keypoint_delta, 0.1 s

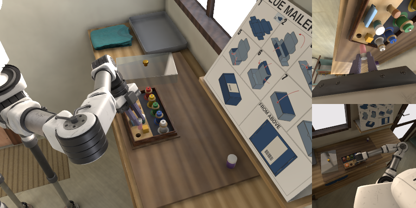R -82 757 673, 45 85 -28, 54 -1 84, 18. Base. Camera 877, -2 71 70, 100 3 0

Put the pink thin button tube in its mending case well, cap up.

R490527499504499504499499496
